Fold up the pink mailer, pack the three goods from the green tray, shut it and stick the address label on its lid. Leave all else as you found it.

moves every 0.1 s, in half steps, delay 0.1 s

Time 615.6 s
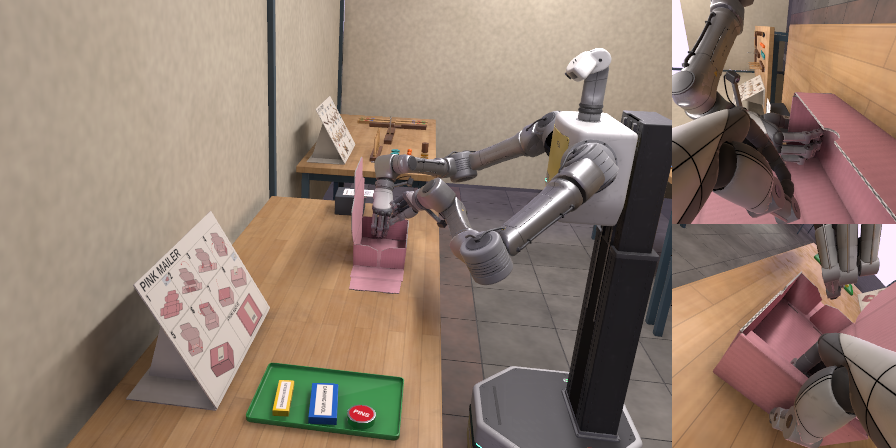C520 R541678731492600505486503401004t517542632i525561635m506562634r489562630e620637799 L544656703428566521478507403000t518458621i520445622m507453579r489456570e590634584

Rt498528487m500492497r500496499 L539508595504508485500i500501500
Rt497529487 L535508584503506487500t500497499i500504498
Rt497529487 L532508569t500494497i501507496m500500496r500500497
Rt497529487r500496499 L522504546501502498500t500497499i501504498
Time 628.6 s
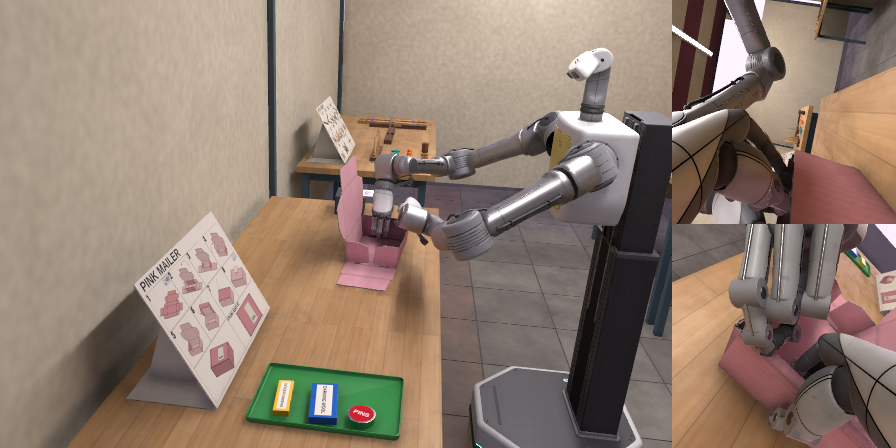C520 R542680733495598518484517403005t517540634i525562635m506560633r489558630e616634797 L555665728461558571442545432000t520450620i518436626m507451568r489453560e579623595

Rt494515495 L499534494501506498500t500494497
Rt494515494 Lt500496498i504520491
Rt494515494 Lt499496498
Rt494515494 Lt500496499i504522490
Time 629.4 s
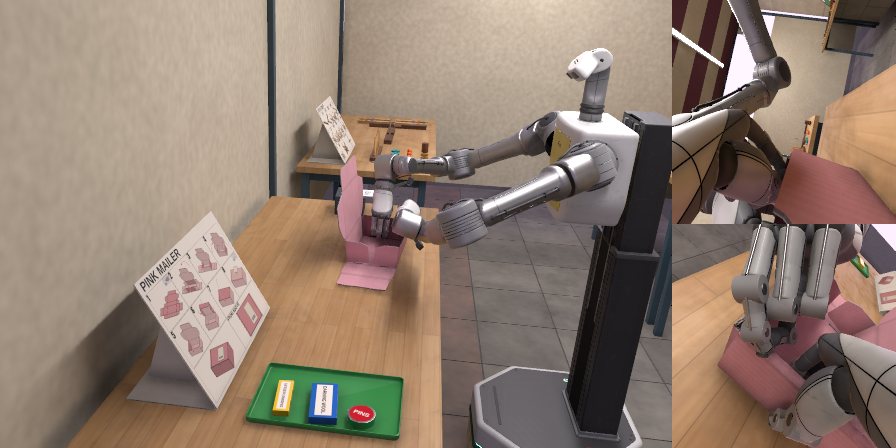C520 R542680733495599515484514402005t517540634i525562635m506560633r489558630e618635798 L555666728464557574441547434000t520448619i518434627m507451568r489453560e577619596

R502500504486500504500t494515495 L505474507471476507500
R502500501493500502500t494514495 L502468504472474509500t500492497i502517491e527564524
Rt494513495 L503472503474474510500t501491496i502514492
Rt494514495i499495498 L506484499474474507500t501491497i503513493
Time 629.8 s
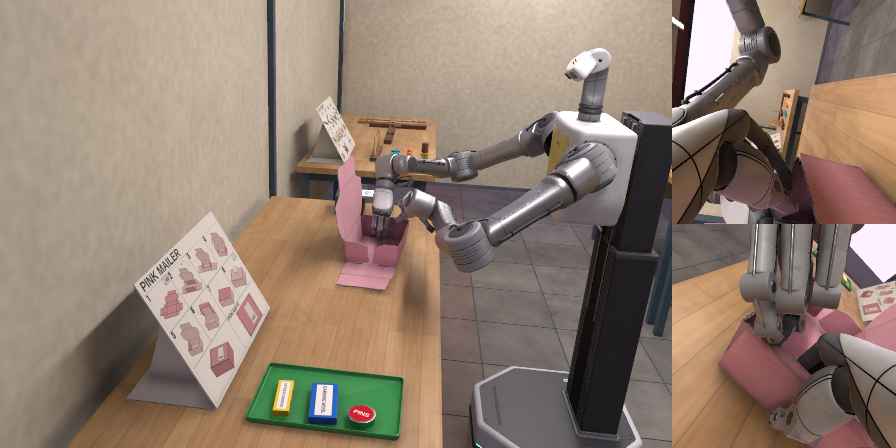C520 R541679734492600505484504401005t517541634i525563635m507561633r489560631e621637800 L554662729450569553453529417000t519452621i519442625m507451568r489453560e584634597

Rt494514495 L506492499481480505500t501491497
Rt494513495 Lt500491496i501513492
Rt494513495m499496498 Lt501491496i499513492
Rt494513495 L501500498499498502500t501490496
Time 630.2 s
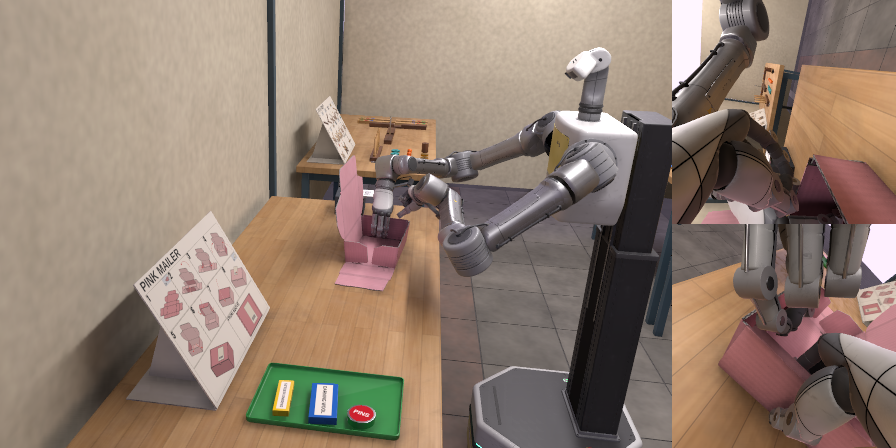C520 R541679734492600505484503401005t517541634i525563635m507561633r489559631e621637800 L555660728442573536463516408000t519452621i520442625m507451568r489453560e584638602

Rt494513495 Lt501490496
Rt494514495 L503500500500500500500t500496499i501507496m500499497r500499498
Rt494513495 Lt500499500i500503498m500500499r500500499
Rt494513495 Lt500501500m500501502r500501502
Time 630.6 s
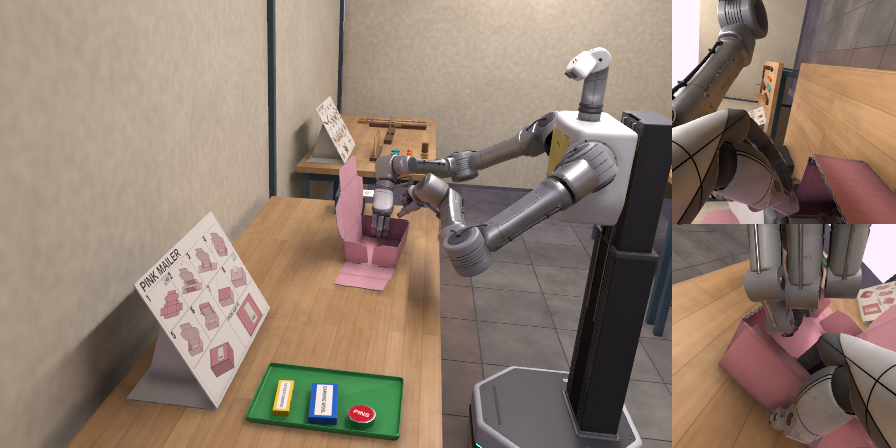C520 R541680734492600505484503401005t517541633i525563635m506561633r489559631e621637800 L555660728441573535464515408000t519453621i520442625m507451567r489453560e584638603

Rt494513495 L500500500496496499500i501503498m500502505r500502504
Rt494513495r500497498 L498502499489492501500m499501505r500502504
Rt494514495 L497504500484488500500r500501503
Rt494513495 L499504502483486499500m500500502
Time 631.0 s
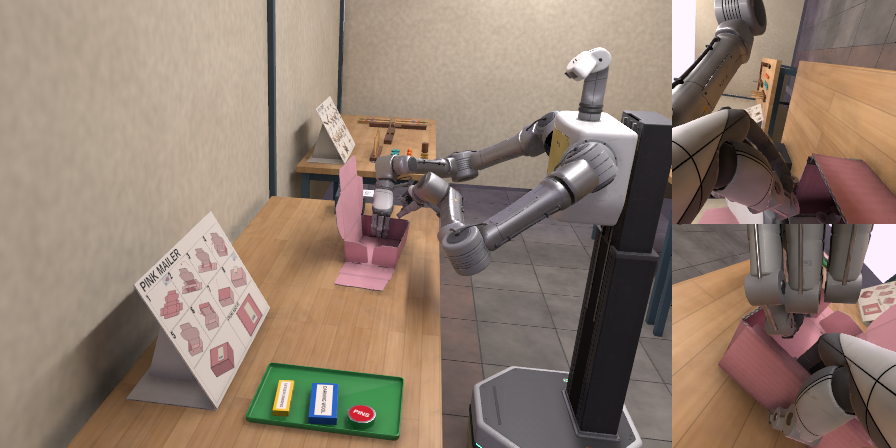C520 R541680734492600505484503401005t517541633i525563635m506561633r489559631e621637800 L554660728440574531467512407000t519454621i520442624m507452571r489455563e584638604

Rt494513495r500498499 L500506500482490501500r500500502
Rt494513495 L502512501479496504500
Rt494513495 L503518500483498505500m500500501
Rt494513495 L503520500495500503500
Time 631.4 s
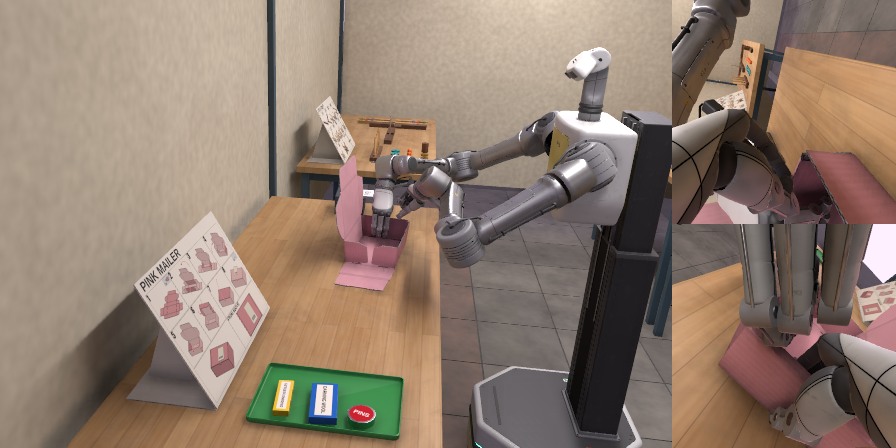C520 R541680734492600505484503401005t517541633i525563635m506561633r489560630e621637800 L554662728438577516473499404000t519454621i520442624m507452573r489455565e581635610

Rt494513495 L503520497
Rt494513495 Li500502499
Rt494513495 L503518497500500497500
Rt494513495
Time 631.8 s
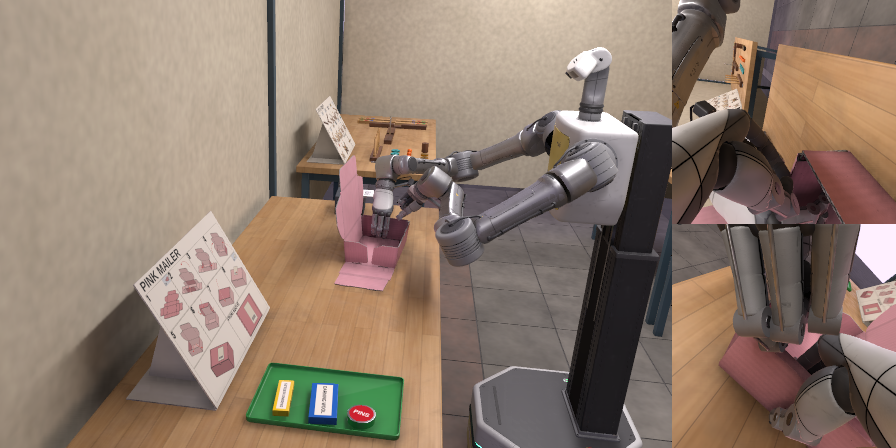C520 R542680734492600505484503401005t517541633i525563635m506561633r489560630e621637800 L554663728436576515473497404000t519455621i520442623m507452573r489455565e581635611

Rt494513496 Lt500499500i501501500
Rt494513496 L502522494505500497500
R501502498503500500500t494513495 L501528493519500492500
R503504497507500498500t494513495 L502532491529500490500
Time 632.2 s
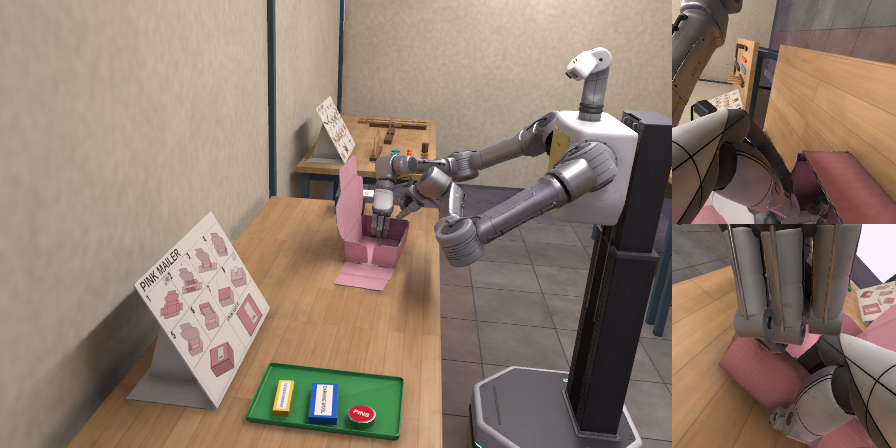C520 R542680734492600505484503401005t517541634i525563635m506561633r489560630e621637800 L553663728437576517473499404000t519455621i520443622m507452573r489455565e581636611

R501506496511500496500t494513495 L502536488529500490500t500499500
R500506497514500496500t494513495 L502540488529500490500
R500508497514500496500t494514495 L500540490529500490500
R500510497511500496500t494514495 L501540493520500491500
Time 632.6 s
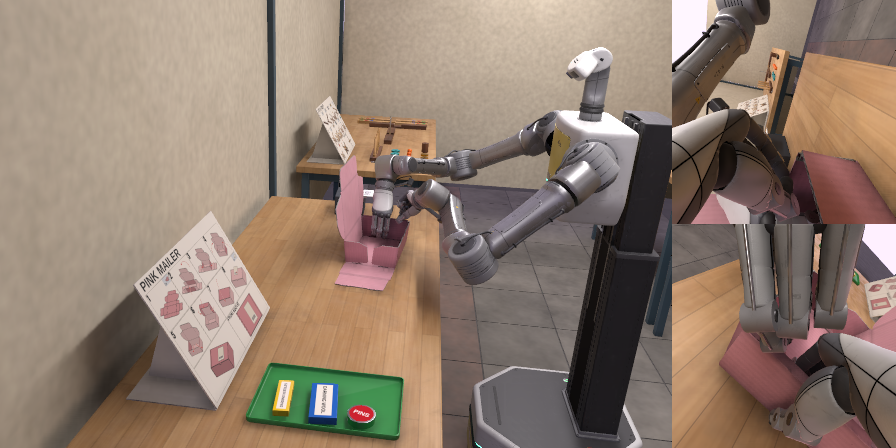C520 R542680733494599512484511402005t517541634i525563634m506561633r489559630e619636799 L553664728442574534474523406000t519455621i519441622m507452574r489455565e589646603

Rt494515495i500495499 L501536496t502491496i503512496
Rt494515494 L500534500498500499500t504482490i505520489m500500499r500500499
Rt494516494i500497500r500502501 Lt504482490m500500497r500499497
Rt494517494i500499500m500499500 Lt503488494i502512493m500500497
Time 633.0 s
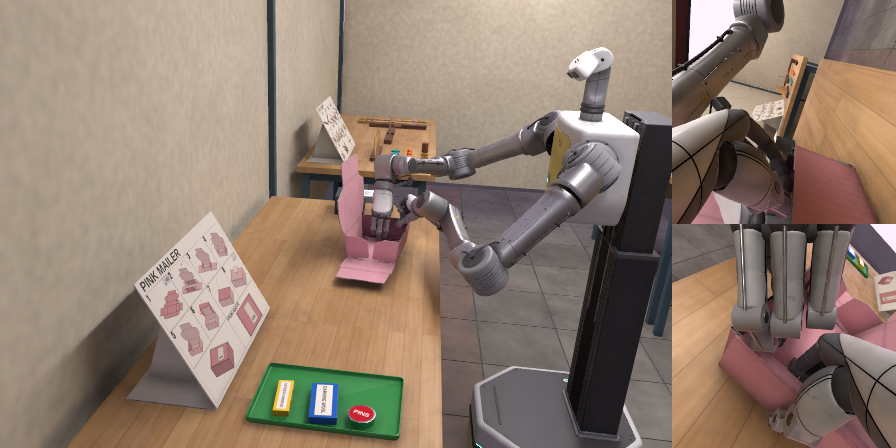C520 R542680733495599516484515402005t517538634i525560634m506559632r489558629e617635798 L554667727445572542474534409000t519453620i520444621m507452573r489455565e595651600

R502508501499500502500t494517494 L496504499493498502500t501494498i502506498m500500497r500499497
R502506501496500502500t494517494 L495488496486498504500t500501501i501500501m500500497r500499497
R503502503493500502500t494518494 L497474500477500507500t499503501i500497502m500500497
R502500504489500504500t494517494 L501466506471500507500i500498501m500499500r500500501
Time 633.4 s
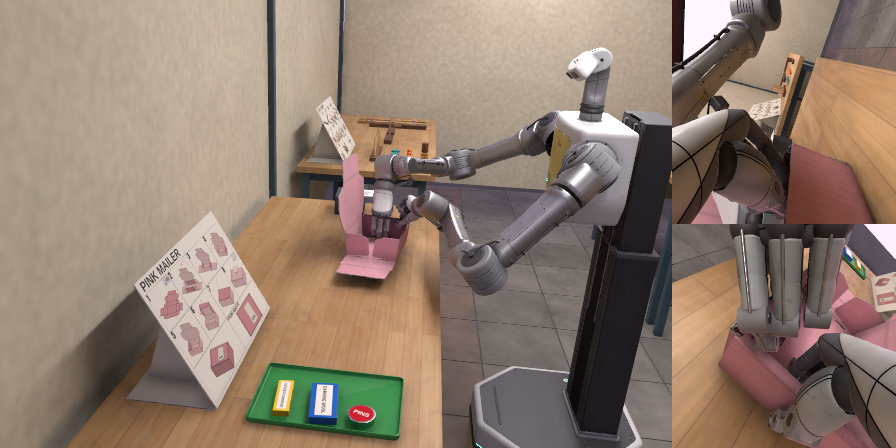C520 R542680733495599514483513402005t517539634i525561634m506560633r489560630e618635798 L553666726444573539474530408000t519455621i521443622m507452569r489454561e593649600

R503498503486500504500t494515494i499496499 L505468509470500509500m500500503r500501503
R505498504486500504500t494514495m500496498r500499500 L508476512471500510500t502490495i502510494m500500504r500502504
R503498503490500502500t494513495 L508486509479500506500t504481491i503518488r500501502
R503500500496500502500t494513495i499494498r500498499 L505494504490500502500t499504502i498497502m499501509r500502508
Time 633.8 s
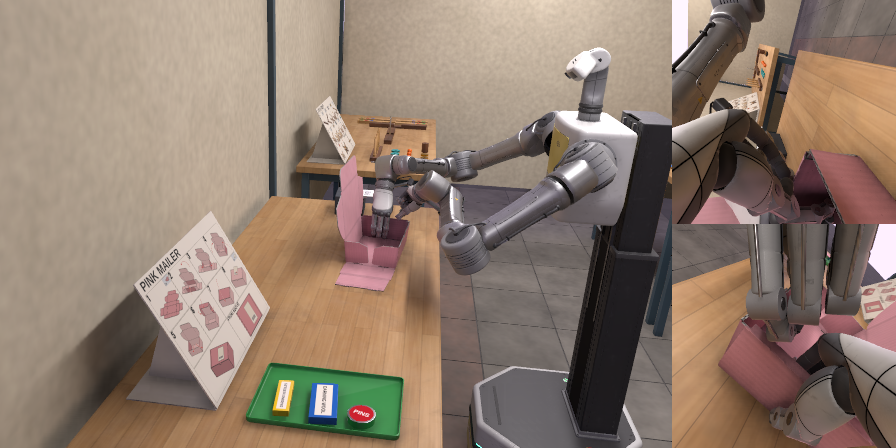C520 R542680734492600504483503401005t517542633i525564635m506562634r489561631e622637801 L554660728439576522473506404000t519454620i522443622m507452571r489455564e581636608

Rt494513495 Lt499504503i498497503
Rt494513495 Lt499504502i500497502
R501498498t494513495 Lt500499499i500501498
Rt494513495 Lt502488494i502510492m500500498r500499497
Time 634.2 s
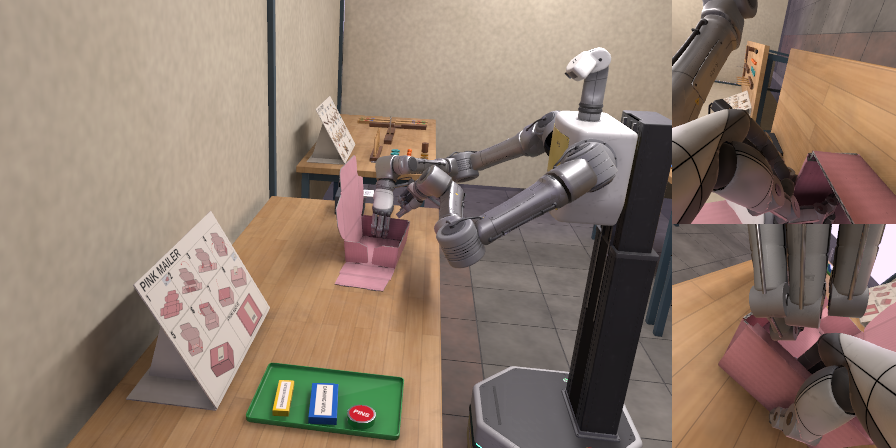C520 R542680734492600503483502401005t517542633i525563635m506562633r489561631e622637801 L554660728439576520473504404000t518458622i520440624m506453579r489457571e581635609

Rt494512496 Lt504480489i504518487m501500496r500500497
R501500498t495510497i500495499m500497499 Lt504481490i504516488r500500497
Rt495509497i500496499r500499500 Lt502488494i502510493m500500497r500500497
Rt495508497m500498499 Lt501494498i501504498m500500497r500500497
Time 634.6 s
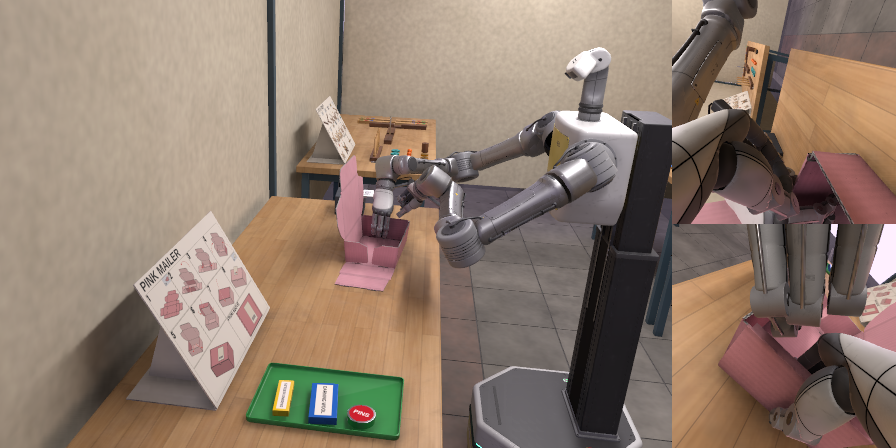C520 R542680734492600503483502401005t517541634i525563635m506562633r489561631e622637801 L554660728439576520473504404000t519454619i520444620m507453576r489456568e581635609

R501502498t496507497i499497499 Lt500501500i501498501m500500497r500499497
Rt496507498m500498500 Lt499506502i500494503m500500497r500499497
Rt496507498m500499500 Lm500500497r500499497
Rt496507498 Lt499502501i499499501m500499498r500499498
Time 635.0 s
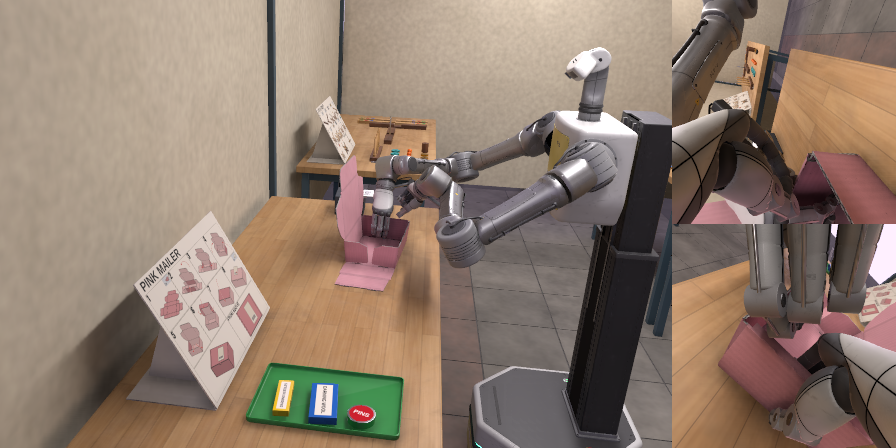C520 R542680734492600503483502401006t517541634i525563635m506562634r489560631e622637801 L554660728439576520473504404000t519456620i521441621m507453572r489455564e581635609

Rt496507498 Lt502490496i501511495m500499500r500500501
Rt496506498i500498499 L501504498497500500500t504480491i503520489r500500501
Rt496506498 L501514498487500503500t504480490i504519488m500500499r500499499
Rt496506498 L501522498483500505500t503485493i503513492m500500497r500499497
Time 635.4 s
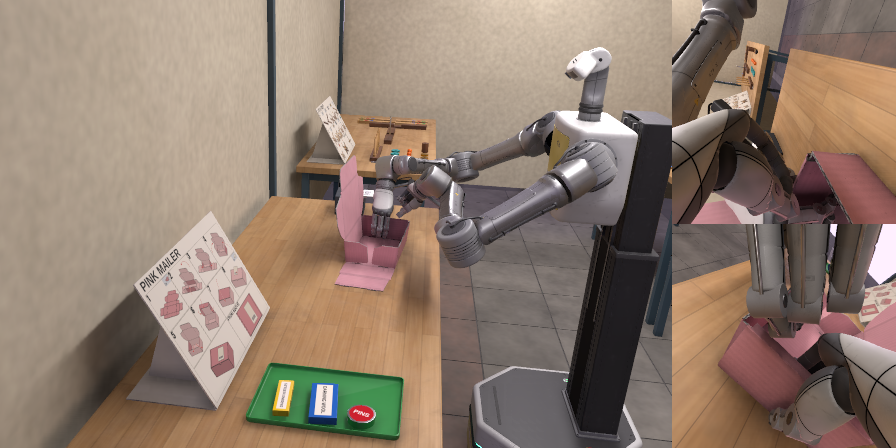C520 R542680734492600503483502401006t517541634i525563635m507562634r489560631e622637801 L554660728439577520473503404000t519455620i520443621m507452571r489455563e581635609

Rt497506498 L503522500t502492496i502507496
Rt497506498 L503518497500500500500t500498499i501501499m500500497r500499497
Rt497506498 L503512497t499504502i500495503m500499497
Rt497506498 Lt499505502i499494503m500499499r500499500
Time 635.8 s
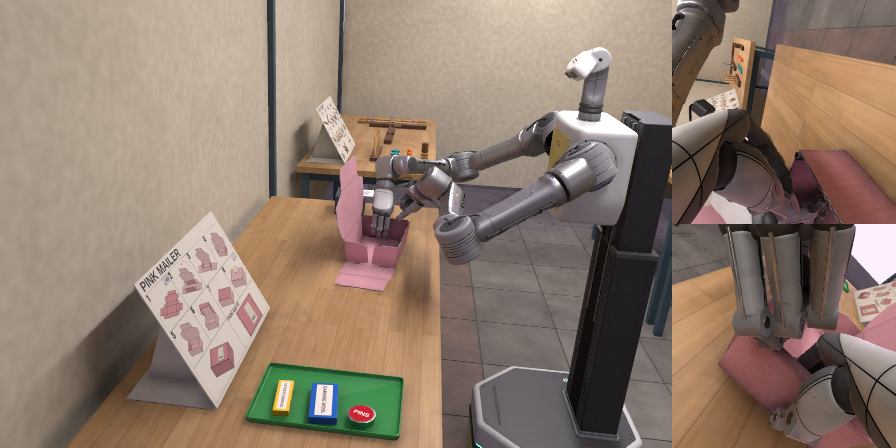C520 R542680734492600503483502401006t517541634i525564635m507562634r489560631e622637801 L554664728437576515473497404000t519456620i521444619m507452567r489453560e580635611

Rt497506498 Lm500500503r500501503
Rt497506498 Lt500499500i500496503m500501505r500502504
Rt497506498 Lt502488495i501505498m500501505r500502504
Rt497506498 Lt504479490i503514492m500500502r500500501
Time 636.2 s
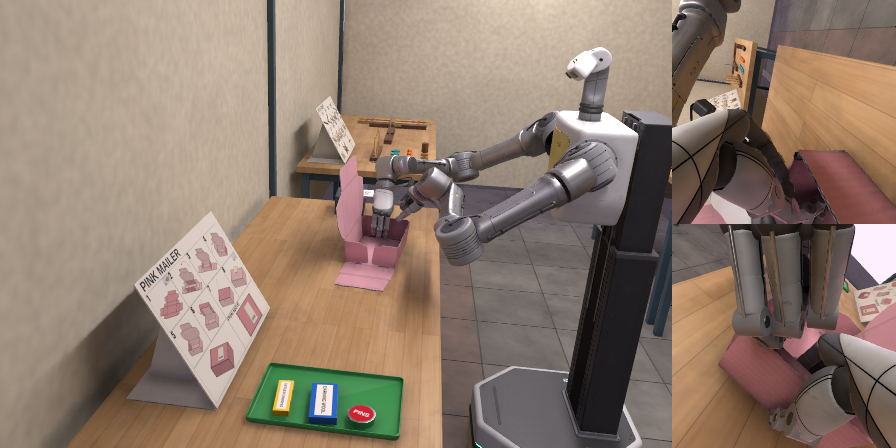C520 R542680734492600503483502401006t517541634i525564635m507562634r489560631e622638801 L554664728437576515473497404000t518458621i521444619m507452570r489455562e580635611

Rt497506498 Lm500499498r500499498
Rt497506498 Lt502489495i502508496m500500497
Rt497506498 Lt501495498i501503499m500500497r500499497
Rt497506498 Lt500501501i500497503m500499497r500499497
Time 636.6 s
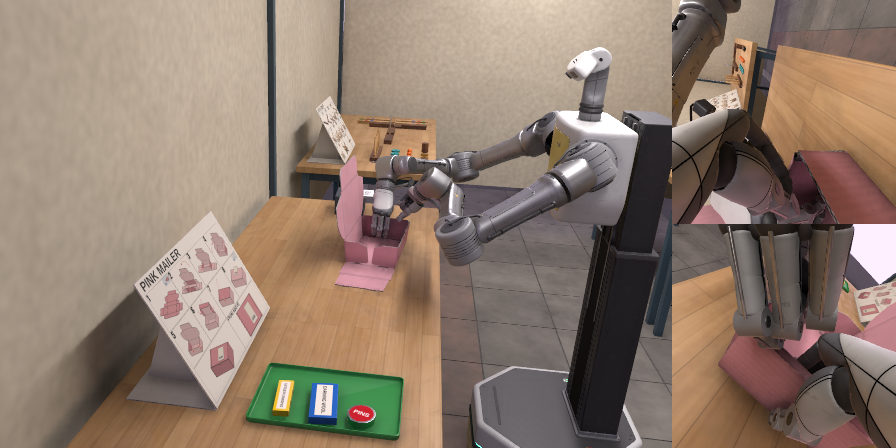C520 R542680734492600503483502401006t517541634i525564635m507562634r489560631e622638801 L554664728437576515473497404000t519455619i521444619m507452570r489454562e580635611

Rt497506498 Lt499505502i498494504r500499498
Rt497506498 Lm500500501r500500501
Rt497506498 Lm500501504r500501504
Rt497506498 Lt502491497i501503500m500501505r500502505
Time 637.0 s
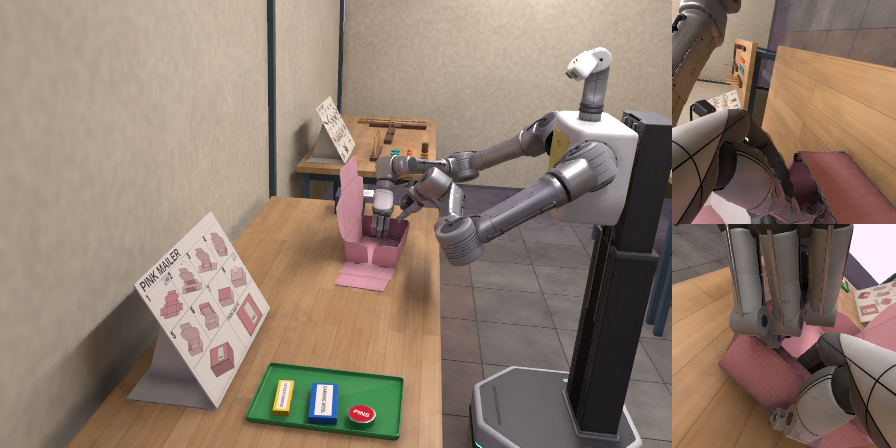C520 R542680734492600503483502401006t517541634i525564635m507562634r489560631e622638801 L554664728437577515473497404000t518459621i521444619m507451567r489453559e580635611

Rt497506498 Lt504482492i503511495r500501503
Rt497506498 Lt504478490i503515492m500500499r500500499
Rt497506498r500498499 Lt503485493i503510495m500500497r500499497
Rt497506498 Lt502492497i502505498
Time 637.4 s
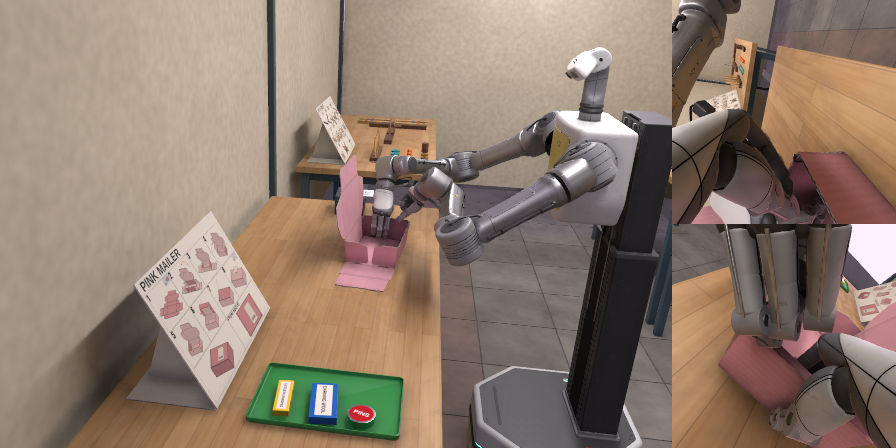C520 R542680734492600503483502401006t517541634i525564635m507562634r489560631e622638801 L554664728437577515473497404000t519456620i520445619m507452571r489455563e580635611

Rt497506498 Lt500498499i500500501m500500497r500499497
Rt497506498r500499500 Lt499504502i500494504m500499497
Rt497506498 Lm500499500r500499500
R503500500t497506498 Lm500500503r500501503
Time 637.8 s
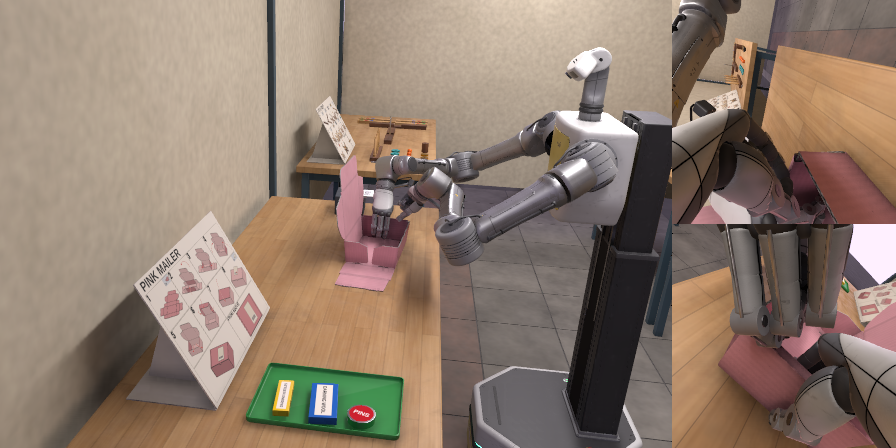C520 R542680734492600503483502401006t517541634i525564635m507562634r489560631e622638801 L554664728437577515473497404000t519457620i521445619m507452567r489453559e580635611

Rt497506498 Lt501497499i500498502m500501505r500502504
Rt497506498 Lt503487494i502507497r500502504
Rt497506498r500498499 Lt504479489i503514492m500500501r500500501
Rt497506498m500498499 Lt504483491i502512493m500499497r500499498
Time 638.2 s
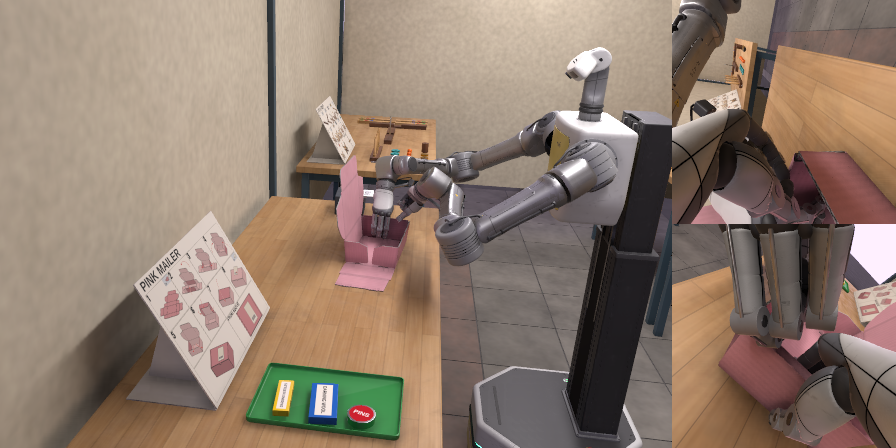C520 R542680734492600503483502401006t517541634i525564635m507562634r489560631e622638801 L554664728437576515473497404000t519457620i522445619m507452571r489455563e580635611

Rt497506498 Lt502489496i500507497m500500497
Rt497506498 Lt501496499i501501500m500500497r500499497
Rt497506498 Lt499502501i500496503m500499497r500499497
Rt497506498 L500512497t499505502i499493504r500499498
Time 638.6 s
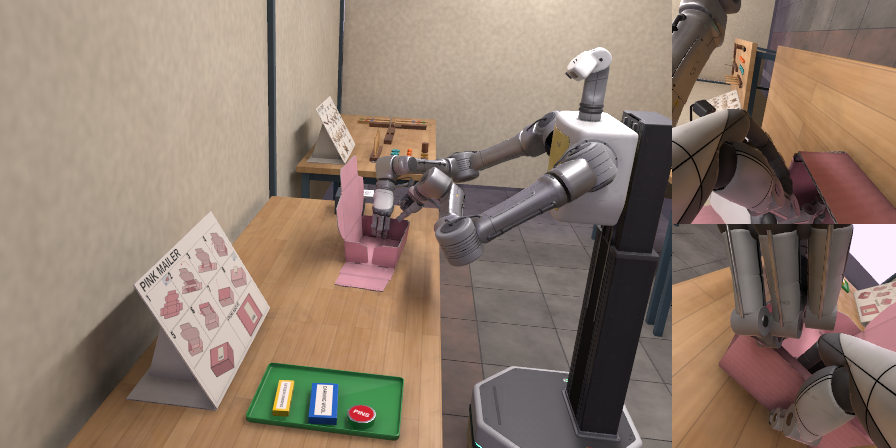C520 R542680734492600503483502401006t517541634i525564635m507562634r489560631e622638801 L554664728437576515473497404000t519456620i521444619m507452568r489454561e580635611

Rt497506498 L500516497500498500500m500500502r500501501
Rt497506498 L498522499503498500500t500499500i500496503m500501505r500502504
Rt497506498 L498528499504500498500t502488495i501506499r500502504
Rt497506498 L497532497505500497500t505479490i503513494r500500502
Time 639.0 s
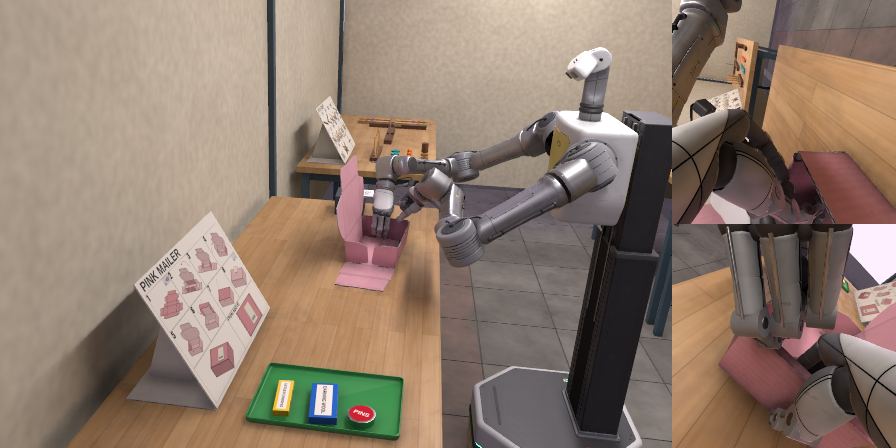C520 R542680734492600503483502401006t517541634i525564635m507562634r489560631e622638801 L554664728437576516473498404000t518460621i521445618m507452569r489454561e581636611

Rt497506498r500499499 L498532496504500498500m500500498r500499498
Rt497506498 Lt503487495i502506500m500500497
Rt497506498 Lt502493498i501501502r500499497
Rt497506498 Lt500499501i499496505m500499497r500499497
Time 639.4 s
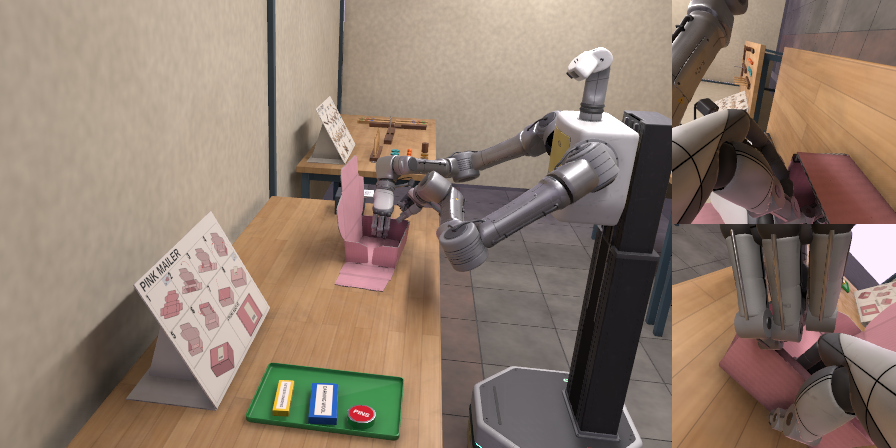C520 R542680734492600503483502401006t517541634i525564635m507562634r489560630e622638801 L554664728438576520473503404000t519457620i522446617m507452569r489454561e582638609

Rt497506498r500499500 Lt499502501i497492506r500499498
Rt497506498 Lm500500501r500500502
Rt497506498 Lm500501504r500501504
Rt497506498 L497526497t501496499i500496505m500501505r500502505
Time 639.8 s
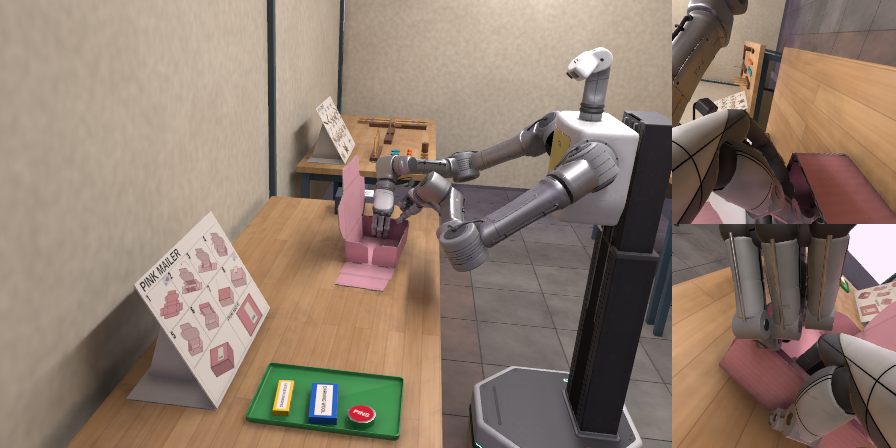C520 R542680734492600503483502401006t517541634i525564635m507562634r489560631e622638801 L554665728438576520473503404000t518460621i521446616m507451567r489453559e582638609

Rt497506498 Lt503487495i501504501
Rt497506498 Lt504483493i502507499m499500500r500500499
Rt497506498 Lt502490496i500502502m500500497r500499497
Rt497506498 Lt501496499i498497505
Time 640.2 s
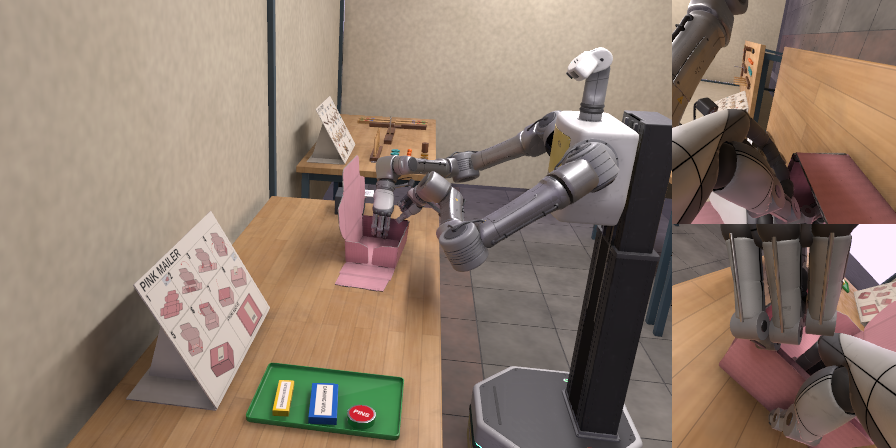C520 R542680734492600503483502401006t517541634i525564635m507562634r489561631e622638801 L553664729438576520473503404000t518458621i524447616m507452571r489455563e582638609

Rt497506498 Lt500500501i496491507m500500497r500499497
Rt497506498 Li498492507m500499500r500499500
Rt497506498 Lt500499500m500500502r500501502
Rt497506498 Lm500500504r500501504
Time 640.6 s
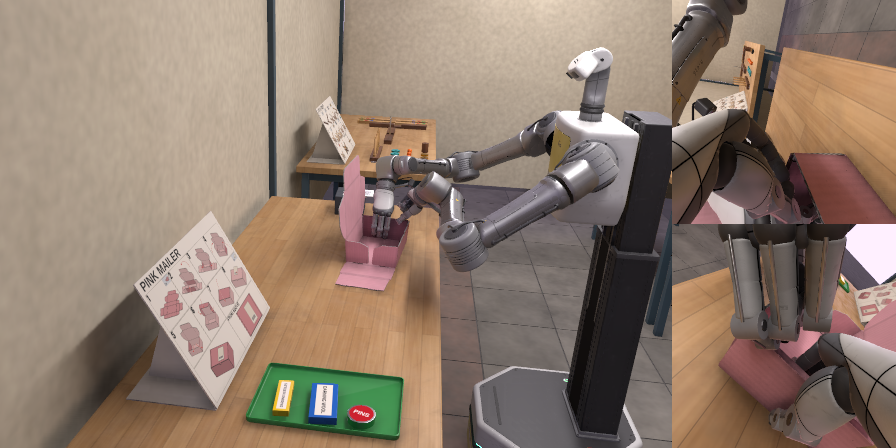C520 R542680734492600503483502401006t517540634i525564635m507562634r489560631e622638801 L554665728438576520473503404000t518460622i521447616m507452568r489453560e583638609

Rt497506498 Lm500501504r500501503
Rt497506498 Lr500501502
Rt497506498 Lt500498499i498494506
Rt497506498 Lm500500501r500500501
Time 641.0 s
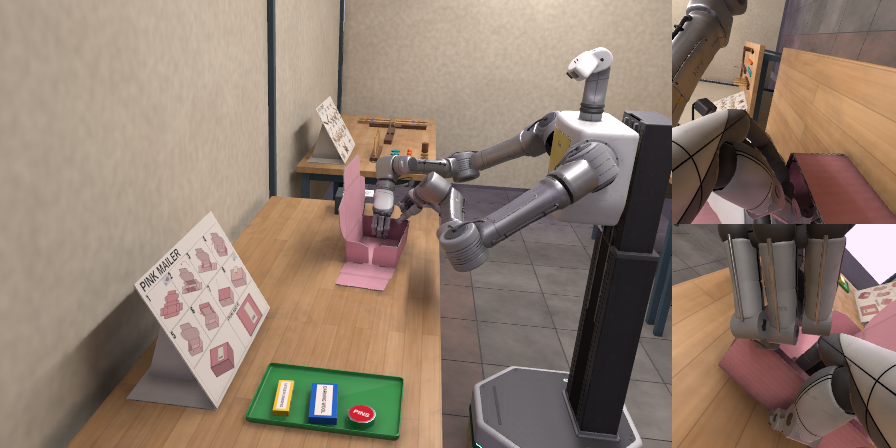C520 R542680734492600503483502401006t517540634i525564635m507562634r489560631e622638801 L554665728438576520473503404000t518460622i521447616m507453573r489455564e583638609

Rt497506498
Rt497506498 Lt501497500
Rt497506498
Rt497507498
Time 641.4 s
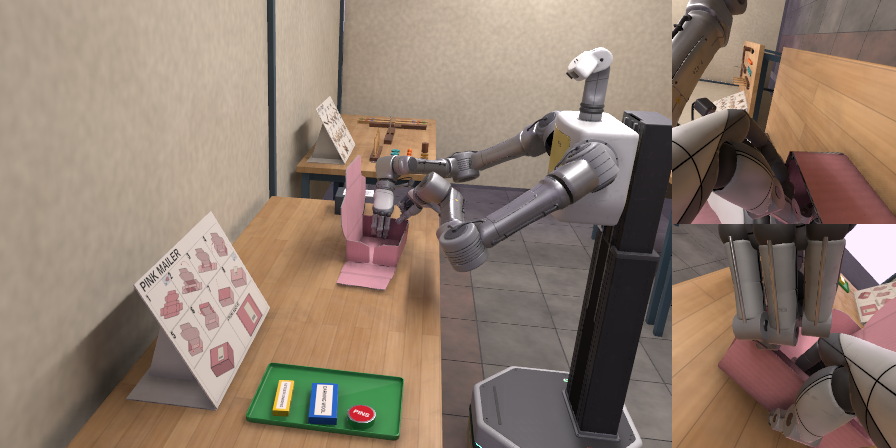C520 R542680734492600503483502401006t517540634i525563635m507562634r489560631e622638801 L554665728438576520473503404000t518460622i521447617m507453573r489455565e583638609

Rt497507498
Rt497507498
Rt497507498 Lt501497499
Rt497507498
Rt497507498 Lt501496499
Rt497506498
Rt499502499i500499500m500499500 L497508497498498499500
Rt500499500i500501500m500501500r500501500 L498488496501498498500
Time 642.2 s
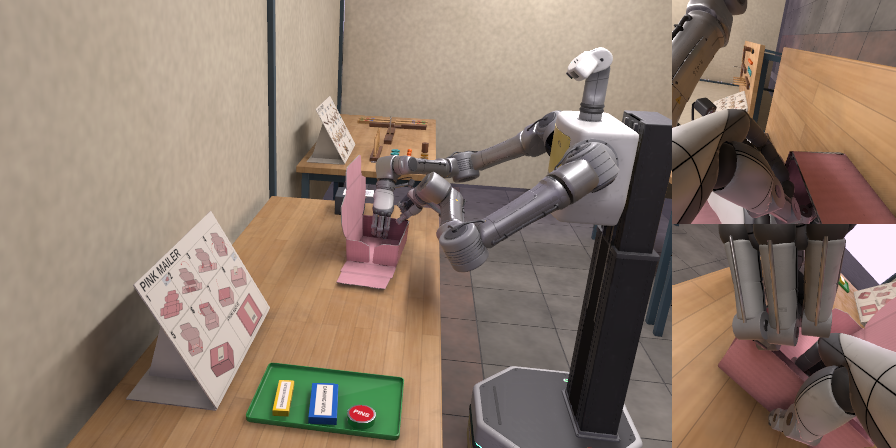C520 R542680734492600503483502401007t517540634i525563635m507562634r489560631e622638801 L554665728439576520473503404000t518459622i521446617m507453573r489455565e583638609

L498470493511500499500
Ri500502500r500502500 L499456492521500496500t501495499i500499502
Rt500499500i500502500m500502500 L503466490517500495500t502487495i502510495
Rt500498500i500504500m500503500r500503500 Lt504480490i504518488m500500499r500500499
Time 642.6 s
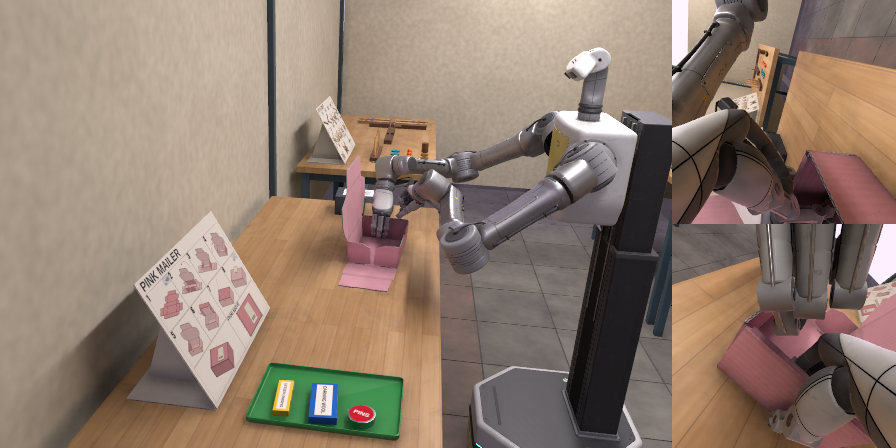C520 R542680734492600503483502401010t517538634i525565635m507563634r489562631e622638801 L553659727441576527473513405000t519454621i520442622m507453573r489455565e583638604

Rt499492500i500508501m500506501r500507500 L501498498502500501500t503484492i503516490m500500497r500499497
Rt498489500i500510501m500510501r500510500 Lt502490495i502510494m500500497
Ri500510501r500510501 Lt501497498i501503498m500500497r500499497
Ri500509500 Lt500503501i500497501m500500497r500499497
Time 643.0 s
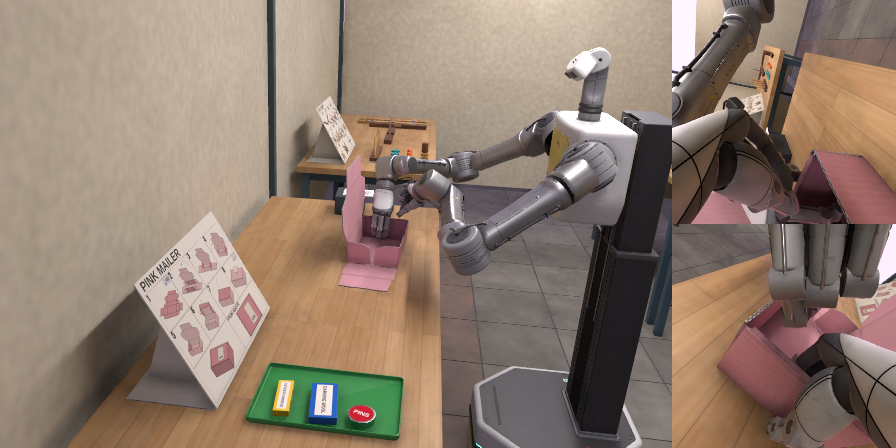C520 R542680734492600503483502401026t515530634i525571635m507572635r489571631e622638801 L553659727441576527473514405000t519453620i520443622m507453570r489454562e584638604

Ri500507500 L503498497t499504501i499497501
R501484496500506497500i500506500r500501500 L493496474499500494500t499505501i499495502m499500500r500500501
R499464494498514493500i500504501 L482492442499502489500t499509501i499492502m500501506r500502506
R498446493499512494500i500498500 L474488415500502484500t498512501i499489501r500501508
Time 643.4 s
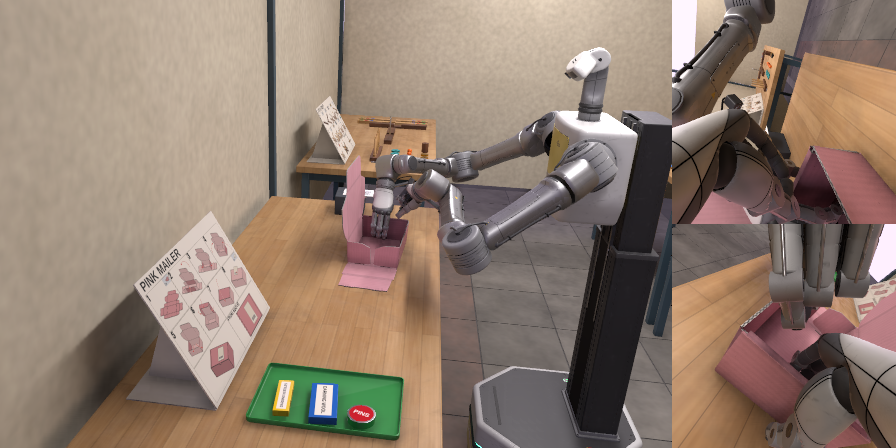C520 R542676733494600503479501402035t515527634i525580635m507574635r489575632e621636801 L552658721444578527473514405000t518459621i519436624m507453570r489454562e583634598

R499438494i500495500 L470486404499502482500i499492500m500501508r501503508
R501432498i500495500 L467486401499504479500m500500507r500501505
R503434500t500498500i500500501m500503500r500503500 L467486401499504479500r500501504
R498440486t499495500i500504500m500506500r500506500 L467488401499504479500i500501500r500500502
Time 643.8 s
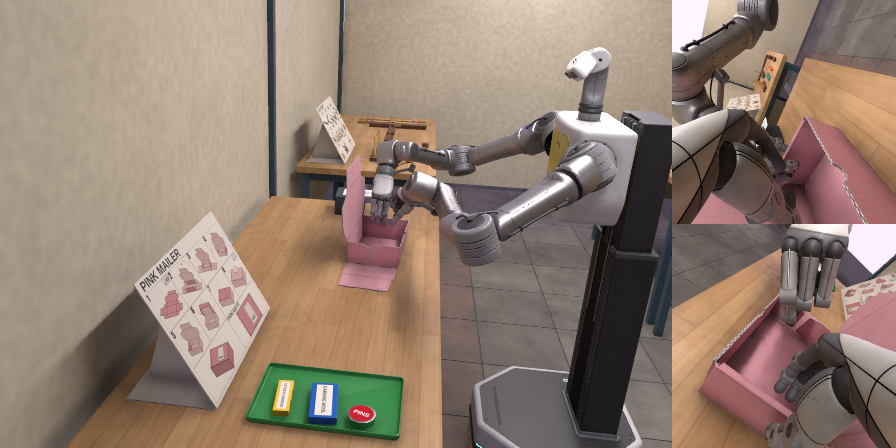C520 R541663733495600503477502403033t515526634i525576636m507575635r489576632e619630803 L545656701456585529473518405012t517469622i518428624m507454579r489456570e584617579

R495450465500500497500 L467490401496504479500m500499501e512404438
R489468437498500496500 L465490400496502479500e514424454
R484488415 L464492401498502478500
R483512407500500497500 L461492402499502479500
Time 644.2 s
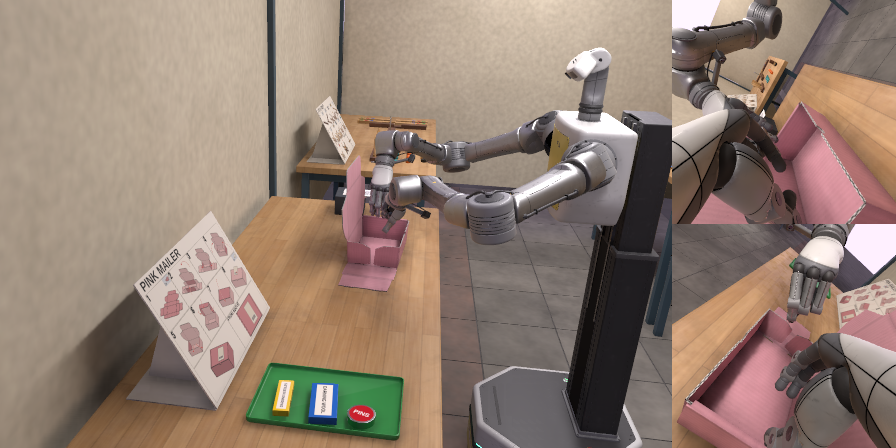C520 R540656723497600502476502403042t514522634i525580635m507580635r489581632e613628799 L539654682468590528474520406012t516469622i518429624m507453580r489456572e587603569

R484532412500500497500 L463496403498504480500t500499500i499501500
R489558437500500497500 L463500403496504479500
R495576468498500499500 L462504407496504479500i500501500
R499578492 L460510409498504478500e495508506
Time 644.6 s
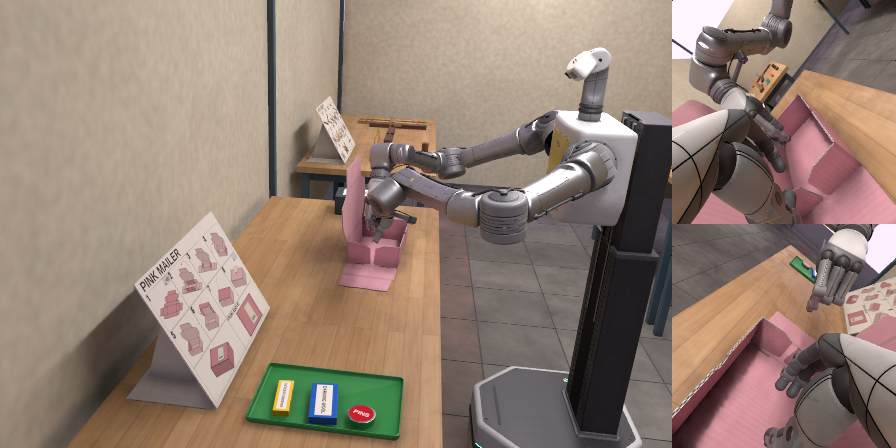C520 R536667707500600502477503403042t514522634i525580635m507580635r489581632e606632784 L530654659484595528476524406011t517468622i518430624m507453580r489456572e592600563

R503564503497500500500 L459514410496504479500
R503538503 L457524414496504479500
L459540420496504479500
L469564446497504482500
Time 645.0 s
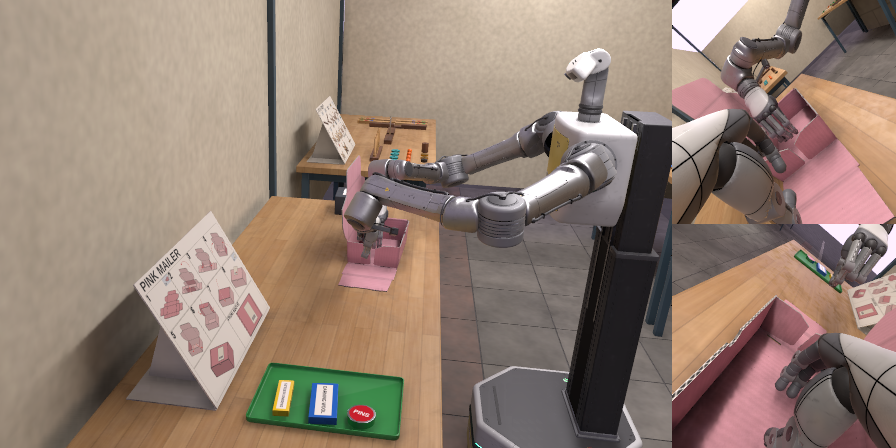C520 R536676707500600501477501403042t514522634i525580635m507580635r489581632e608637783 L523658642497596528477527406010t517468622i518430624m507453580r489456572e591602564

L482580481497504485500
L495580503e475540550
L502564514
L504536511
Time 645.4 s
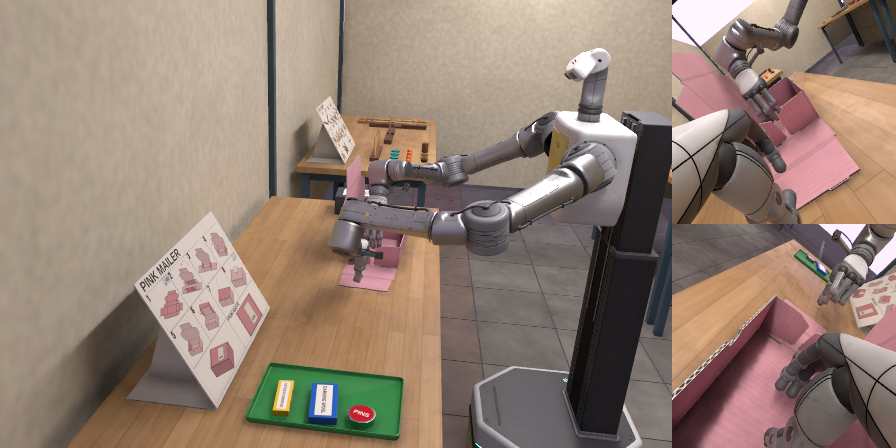C520 R536676707500600501477501403042t514522634i525580635m507580635r489581632e608637783 L519675638506596527478528407010t517468622i518430624m507453580r489456572e586611574

L505514507
hold
hold
hold
hold
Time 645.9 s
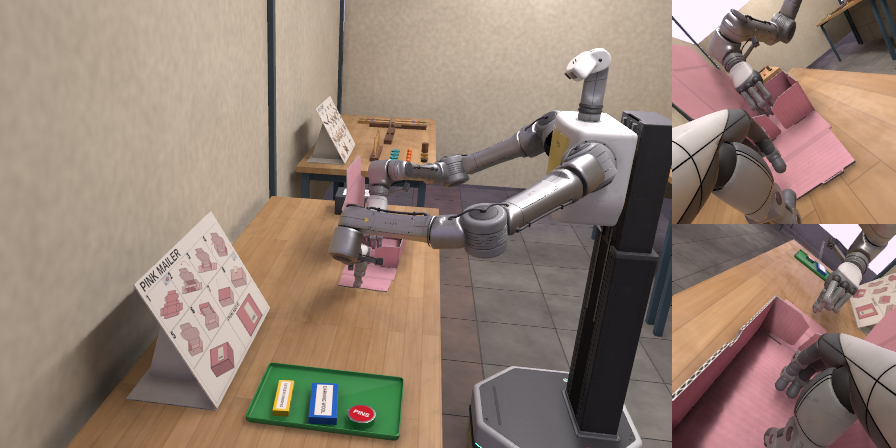C520 R536676707500600501477501403042t514522634i525580635m507580635r489581632e608637783 L519677639506596527477528407010t517468622i518430624m507453580r489456572e586613575

R503498503
L503496503
hold
R503498503
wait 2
R503512503 L503512503
R502524504 L503526505
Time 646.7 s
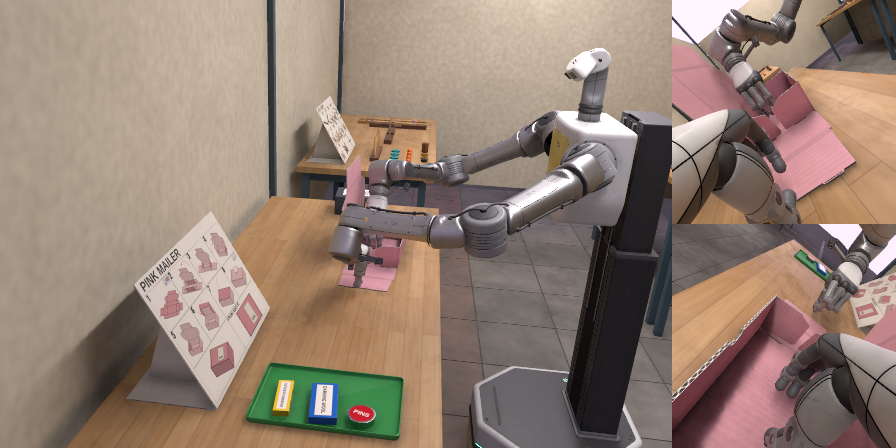C520 R536676707500600501477501403042t514522634i525580635m507580635r489581632e609637783 L519677639506596527477527407010t517468622i518430624m507453580r489456572e586612575

R500526503 L502530507
R502520501 L502522507
L505510509
Ri500502501m500500501 L506504512500500500500
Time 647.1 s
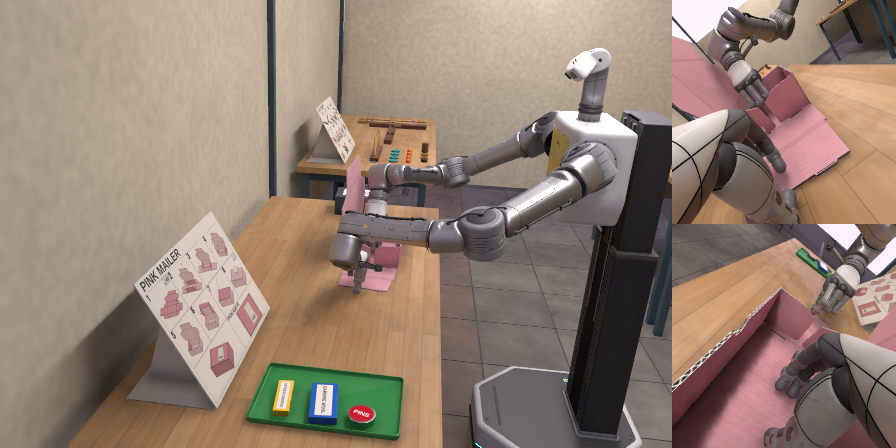C520 R536680707500600501477501403042t514521634i525579635m507580635r489581632e609639783 L519683640506596527477528407010t517468622i518430624m507453580r489456572e585616577

Ri500502501 L505502517
Rm500501501 L505502519
Ri500503501 L505498517t500500501
L503494513
